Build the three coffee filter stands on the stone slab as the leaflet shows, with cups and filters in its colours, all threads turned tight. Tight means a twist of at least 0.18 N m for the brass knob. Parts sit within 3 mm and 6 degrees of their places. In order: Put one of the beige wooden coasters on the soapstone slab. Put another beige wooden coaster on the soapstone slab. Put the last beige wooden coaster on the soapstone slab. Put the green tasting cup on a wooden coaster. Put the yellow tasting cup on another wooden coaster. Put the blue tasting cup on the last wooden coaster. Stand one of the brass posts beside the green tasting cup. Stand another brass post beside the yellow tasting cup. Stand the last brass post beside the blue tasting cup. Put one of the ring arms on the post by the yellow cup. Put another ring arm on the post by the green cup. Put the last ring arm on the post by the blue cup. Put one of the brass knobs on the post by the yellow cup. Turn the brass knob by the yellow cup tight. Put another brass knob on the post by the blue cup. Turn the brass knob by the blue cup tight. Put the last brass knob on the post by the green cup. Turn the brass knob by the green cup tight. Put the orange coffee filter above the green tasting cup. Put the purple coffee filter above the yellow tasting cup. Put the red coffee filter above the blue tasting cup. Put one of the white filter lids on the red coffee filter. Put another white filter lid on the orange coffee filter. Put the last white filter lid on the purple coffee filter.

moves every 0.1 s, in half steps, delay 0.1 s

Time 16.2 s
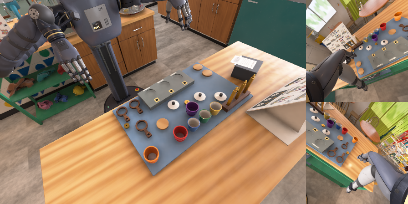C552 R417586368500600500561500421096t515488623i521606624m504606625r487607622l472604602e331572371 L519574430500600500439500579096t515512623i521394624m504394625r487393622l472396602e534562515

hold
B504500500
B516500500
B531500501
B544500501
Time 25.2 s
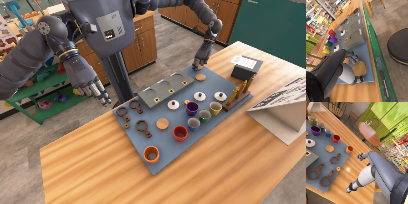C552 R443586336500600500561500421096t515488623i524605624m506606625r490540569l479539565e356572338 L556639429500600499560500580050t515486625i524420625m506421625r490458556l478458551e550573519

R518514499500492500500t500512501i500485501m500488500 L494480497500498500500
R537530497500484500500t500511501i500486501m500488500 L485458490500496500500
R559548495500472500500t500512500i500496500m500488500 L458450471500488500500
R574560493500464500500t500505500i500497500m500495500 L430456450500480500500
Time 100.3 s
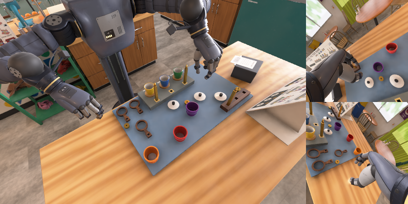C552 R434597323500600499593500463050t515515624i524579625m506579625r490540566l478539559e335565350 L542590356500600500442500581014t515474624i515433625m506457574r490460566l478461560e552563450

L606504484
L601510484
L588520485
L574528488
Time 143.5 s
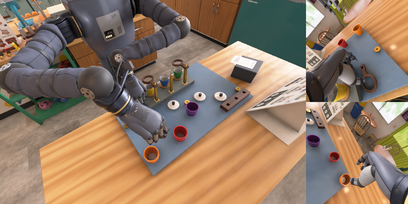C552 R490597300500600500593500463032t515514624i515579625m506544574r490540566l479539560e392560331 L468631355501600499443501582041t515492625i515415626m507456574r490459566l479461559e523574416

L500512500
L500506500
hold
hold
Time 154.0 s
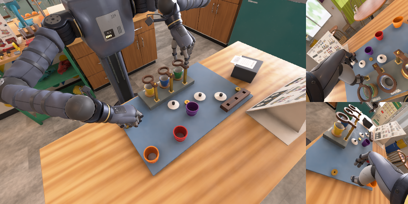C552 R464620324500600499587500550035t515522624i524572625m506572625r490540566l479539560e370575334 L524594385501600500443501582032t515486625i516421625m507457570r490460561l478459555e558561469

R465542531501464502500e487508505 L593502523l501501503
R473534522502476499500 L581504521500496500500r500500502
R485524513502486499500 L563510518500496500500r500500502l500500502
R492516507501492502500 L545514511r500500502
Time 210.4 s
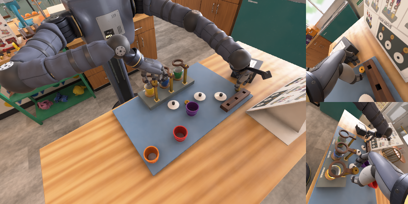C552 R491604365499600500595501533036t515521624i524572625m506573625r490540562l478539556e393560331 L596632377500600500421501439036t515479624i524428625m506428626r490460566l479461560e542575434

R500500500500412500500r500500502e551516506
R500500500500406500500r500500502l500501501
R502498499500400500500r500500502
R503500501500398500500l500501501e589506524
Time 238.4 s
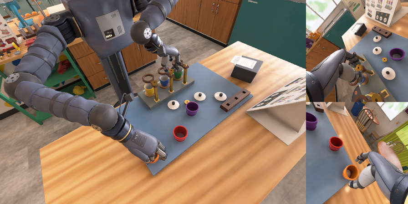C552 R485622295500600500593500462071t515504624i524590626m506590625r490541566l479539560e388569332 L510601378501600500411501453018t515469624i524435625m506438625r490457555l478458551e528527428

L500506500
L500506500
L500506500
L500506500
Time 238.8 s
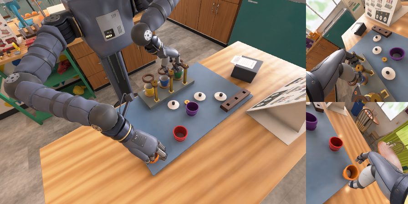C552 R485622295500600500593500462071t515504624i524590626m506590625r490541566l479539560e388569332 L510603378501600500411501453018t515469624i524435625m506438625r490457555l478458551e529527428

L500506500
L500504500
hold
hold
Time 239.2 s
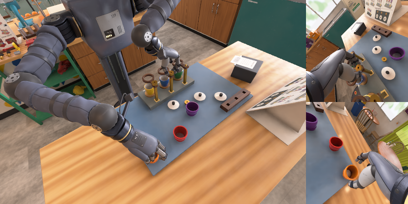C552 R485622295500600500593500462071t515504624i524590626m506590625r490541566l479539560e388569332 L510604378501600500411501453017t515469624i524435625m506438625r490457555l478458551e529528427

hold
L502502499
L503502498501500502500t501490497i500505499m500504499
L503502498501498502500t500497499i500502500m500501500
L502500499500496500500t500501500i500499500m500499500
L500502500500494500500t500502500i499498500m500498500
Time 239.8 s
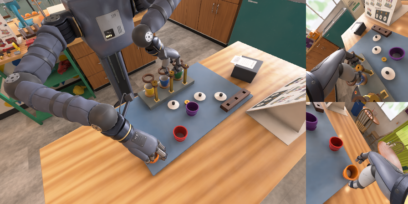C552 R485622295500600500593500462071t515504624i524590626m506590625r490541566l479539560e388569332 L511604378500600500412500453018t515469624i524435625m506437625r490457555l478458551e529528427

L500502500500494500500t500503500i499496500m500497500
Lt500504500i500496500m500496500
Lt500507500i500494500m500492500r500502504l500501504
Lt500496500i500505500m500504500r500503511l501503509
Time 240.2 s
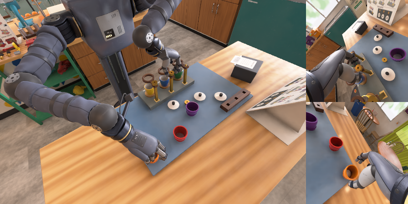C552 R485622295500600500593500462071t515504624i524590626m506590625r490541566l479539560e388569332 L511604378500600500413500450025t515473624i523431625m506434625r490457555l478458551e528528427

Lt500495500i500512500m500505500
Lt500489500m500511500
Lt501496499i500501499m500501499r500500501
Lt501490497i499500498m500502498r500500498l500499498
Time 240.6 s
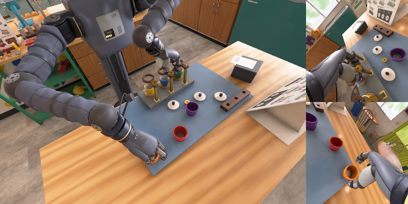C552 R485622295500600500593500462071t515504624i524590626m506590625r490541566l479539560e388569332 L511604378500600500413500450020t515472625i524437626m506437626r490460566l479461559e528528427

Lt502485495i499503498m500503497r500500497l501500497
Li499505498m500506497r500500497l501500497
Lt501488497i499507498m500507498r500500497l501499497
Lt501489497r500500497l501499497
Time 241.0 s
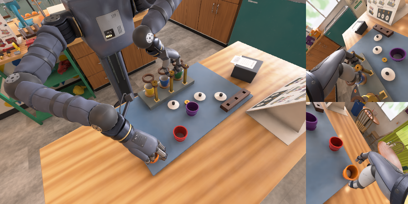C552 R485622295500600500593500462071t515504624i524590626m506590625r490541566l479539560e388569332 L511604378500600500413500450018t515468623i524435625m506436625r490460563l479461557e528528427

Lr500500497
Lr500500497l500500498
L500498500500504500500
L500498500500526500500r500499497l500500498
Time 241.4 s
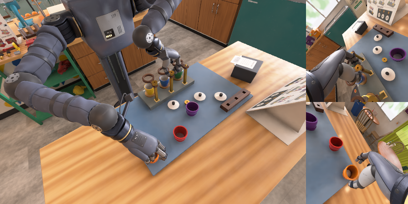C552 R485622295500600500593500462071t515504624i524590626m506590625r490541566l479539560e388569332 L511604378500600500413500450018t515469624i524435625m507436625r490460560l479460554e528528427

L501498502500552500500e512484521
L499498503500576500500
L499498503498594501500t500488497r500499499l500499499e533478550
L499498503498602501500
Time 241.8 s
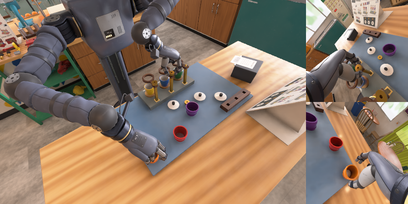C552 R485622295500600500593500463071t515504624i524590626m506590625r490541566l479539560e388569332 L511604378500600501401501483018t516469624i524435625m507436625r490459557l479460552e531526431

L501498502500602500500
L501498502500602500500t499488496r499499499l500499499e555502582
L501498502500602500500
L501498502500604500500e551518591
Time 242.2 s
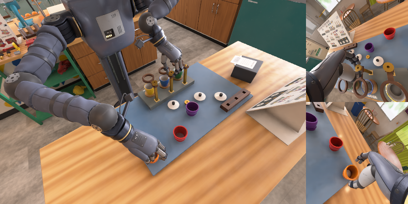C552 R485622295500600500593500463071t515504624i524590626m506590625r490541566l479539560e388569332 L511604378500600501418500557018t516469624i524436625m507436625r490458556l478459551e541524446

L501498502499602503500
L500498500499590503500e533520571
L502498499498578501500e514502549
L500498500501572502500
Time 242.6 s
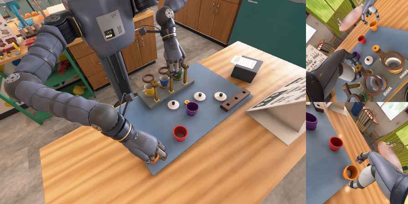C552 R485622295500600500593500462071t515504624i524590626m506590625r490541566l479539560e388569332 L511604378501600501478499598018t516469624i524436625m507436625r490458556l478458550e550529464

L500498500501568502500
L502498499498566501500e520544516
L502498499498564501500e526570510
L503498501498564501500
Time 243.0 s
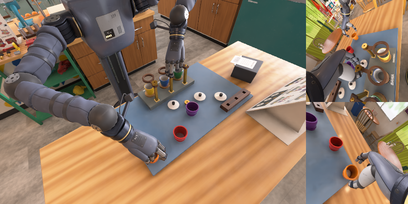C552 R485622295500600500593500462071t515504624i524590626m506590625r490541566l479539560e388569332 L511604378501600501530499596018t516469624i524436625m506436625r490458556l478458550e553533469

L503498501498558501500t499491497i499504499m500505498
L500498500500534500500t500497499i500501499m500502499
L497498499500506500500t500501500i500499500m500499500
L498498501500474500500t500502500i500498500m500498500
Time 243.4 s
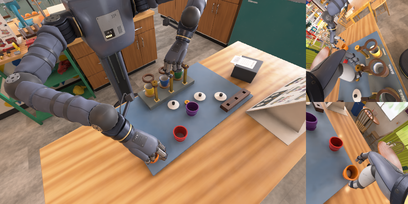C552 R485622295500600500593500462071t515504624i524590626m506590625r490541566l479539560e388569332 L511604378500600500563500578019t516469624i524435625m507436625r490458556l478458550e556544469

L499498503500450500500t500503500i500497500m500497500
L499498503500438500500t500504500i500496500m500496500
L498500501500436500500t500507500i500494500m500493500r500500503l500501503
L497500499500434500500r500501504e495490491
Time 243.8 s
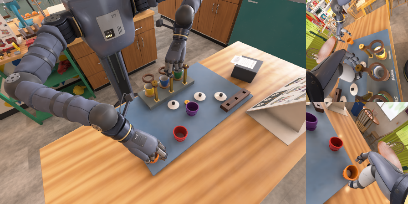C552 R485622295500600500593500463071t515504624i524590626m506590625r490541566l479539560e388569332 L511604378500600500536500593025t516473624i524432625m507433625r490458556l478458550e555537470

L497500499502426499500r500502507l501502506e504528479
L500500500500416500500t500502500r500500504l501501503e499528462
L501500497500406500500r500500504
L498500497499400498500r500500502l500500502
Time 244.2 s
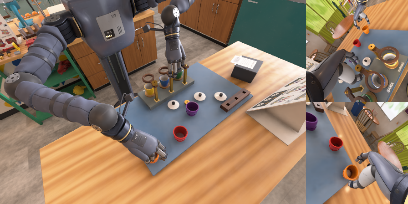C552 R485622295500600500593500462071t515504624i524590626m506590625r490541566l479539560e388569332 L511604379500600501482499598036t515478624i524427625m507427625r490459562l479460556e554539466

L496500497501398497500r500500502
L497500499502398499500r500500502e452478406
L500500500502396499500l500500502e441474407
L500500500502396499500r500501501
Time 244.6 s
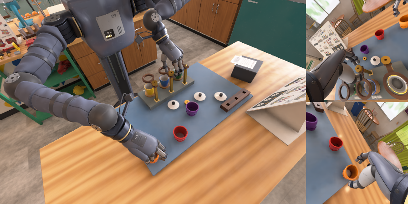C552 R485622295500600500593500462071t515504624i524590626m506590625r490541566l479539560e388569332 L510604378500600500420500559037t515479624i524427625m507427625r490459565l478460558e547536448

L498502501502398499500r500501501e436474426
L498502501503398501500m500501500l501500501e430460436
L500498500502406499500t500492500i500508500m500509500e445476451
L498498501502424499500t500489500i500511500m500512500
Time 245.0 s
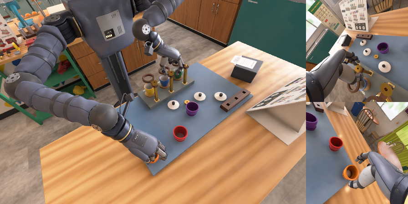C552 R485622295500600500593500463071t515504624i524590626m506590625r490541566l479539560e388569332 L511604378500600499401500486037t515479624i524427625m507427625r490460566l478461559e534530432

L500500500503452501500t500489500i500511500m500512500
L503500501501480502500t500492500i500504500m500505500
L501500502500496500500t500500499i500499500m500502499
Lt501494498i499501499m499504498r500500499l500500499
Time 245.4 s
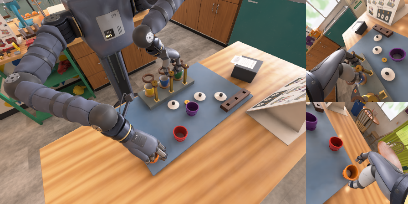C552 R485622295500600500593500462071t515504624i524590626m506590625r490541566l479539560e388569332 L511604378500600500414500450020t515472625i524437625m507437626r490460566l479461560e530531427

Lt501489496i499505498m499507496r500500497l500500497
Lt502486496i499506498
Lt501486496i499506498m500507497r500500497
Li499506499r500500497l501499498
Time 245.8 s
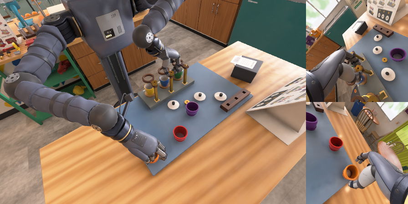C552 R485622295500600500593500462071t515504624i524590626m506590625r490541566l479539560e388569332 L511604378500600500413500450019t515471624i524437625m506437625r490460564l479460557e530531427

Ll501499498
L500500500500516500500r500500497l501499498
L500500500498542501500r500500497l500500498
L501498502498568501500
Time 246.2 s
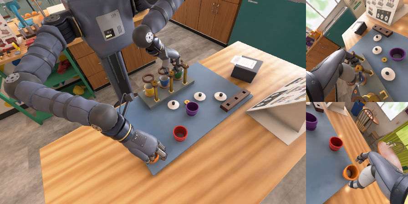C552 R485622295500600500593500462071t515504624i524590626m506590625r490541566l479539560e388569332 L511604378500600500411501454018t515470624i524437625m506437625r490460561l479460555e530531427

L501498502500588500500r500499497l500500498e529480543
L499500503500598500500
L499500503500602500500e545488569
L501500502500602500500r500499499l500499498
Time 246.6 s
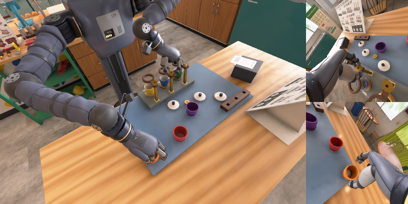C552 R485622295500600500593500463071t515504624i524590626m506590625r490541566l479539560e388569332 L511604378500600500401500514018t516470624i524437625m506438625r490459558l478459553e537527436

L501500502500602500500e555510586
L501498502499602503500
L501498502499602503500t499487497r500499499e547522593
L501500502498596501500
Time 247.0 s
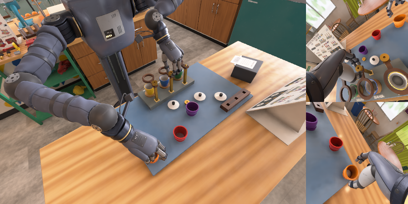C552 R485622295500600500593500462071t515504624i524590626m506590625r490541566l479539560e388569332 L511604378500600501439499579018t516470624i524437625m506438625r490458557l478459551e548529454

L501500502498584501500e520510560
L501500502501576502500
L502500499501570502500e508508527
L503500498498566501500
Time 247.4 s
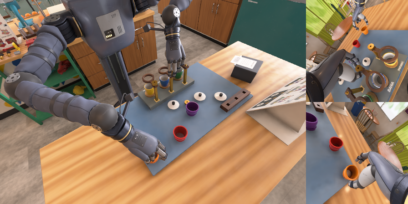C552 R485622295500600500593500462071t515504624i524590626m506590625r490541566l479539560e388569332 L510604379501600501501499600018t516470624i524437625m506438625r490458556l478458551e553532468

L503498498498564501500e518548511
L502500499498564501500e521572500
L503500501500562500500t499490497i499505498m500505498r499499500
L503500501500542500500t500496499i500502499m500502499r500499500
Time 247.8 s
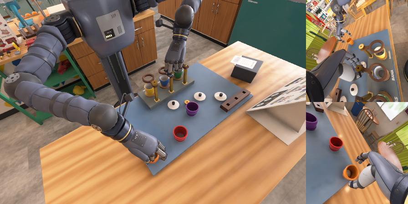C552 R485622295500600500593500462071t515504624i524590626m506590625r490541566l479539560e388569332 L511604378500600500547500588018t516470624i524437625m506438625r490458556l478458551e556541470

Lt500501500i500499500m500499500r500501500
L498498501500484500500t500502500i500498500m500498500r500501500
L498498501500456500500t500503500i500497500m500497500
L498500501500440500500t500504500i500496500m500496500
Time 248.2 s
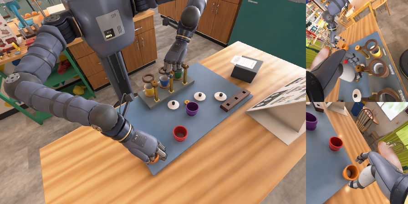C552 R485622295500600500593500462071t515504624i524590626m506590625r490541566l479539560e388569332 L511604378500600500558500581022t516472624i524435625m506436625r490458556l478458551e556544469

L498500501500434500500t500506500i500493500m500492500r500500502l500501501
L498500501500432500500i500494500r500501506l501502505
L497500499500428500500l500501504
L499498498500422500500r500501503l501501506
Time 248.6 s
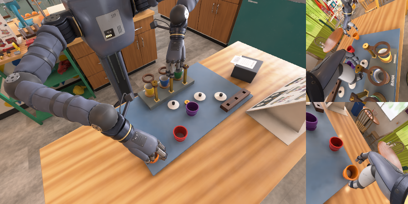C552 R485622295500600500593500463071t515504624i524590626m506590625r490541566l479539560e388569332 L511604378500600500515500599034t515478624i524429625m506429625r490459558l478460552e555537470

L499498498500416500500r500500502
L499498498500406500500r500500502l501501504
L499500498502400499500r500500502l500500502e461478414
L499500498502398499500r500500502
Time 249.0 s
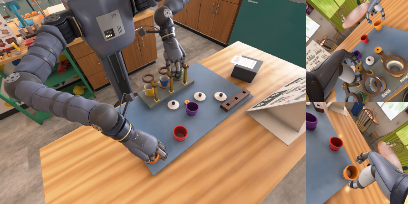C552 R485622295500600500593500462071t515504624i524590626m506590625r490541566l479539560e388569332 L511604378499600500445500584037t515479624i524427625m506427625r490459563l479461559e549532455

L499500498502396499500r500500502e445484407
L497500499502396499500
L498500501502398499500
L498502501503398501500e448500433
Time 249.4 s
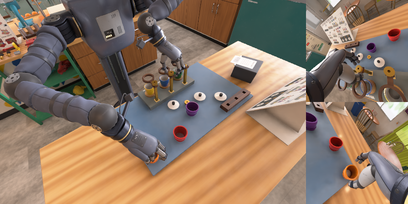C552 R485622295500600500593500462071t515504624i524590626m506590625r490541566l479539560e388569332 L511603378500600499405500531037t515479624i524427625m506427625r490459565l479461559e541530441

L500502500503402501500t500494500i500505500m500506500
L500500500502418499500t500488500i500511500m500512500e463502459
L498500501503440501500t499488500i500511500m500512500e466488473
L500500500501468502500t500497500i500503500m500501500
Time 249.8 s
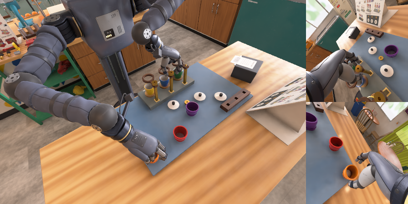C552 R485622295500600500593500462071t515504624i524590626m506590625r490541566l479539560e388569332 L511604378500600500407500462027t516474624i524432625m506433626r490459565l479461559e532531429

Lt500496498i499500499m500502498
L501500502500500500500t501490497i499502499m499505497r500500497l500500497
Lt501487496i499504498m499508497l501500497
Li500505499r500500497
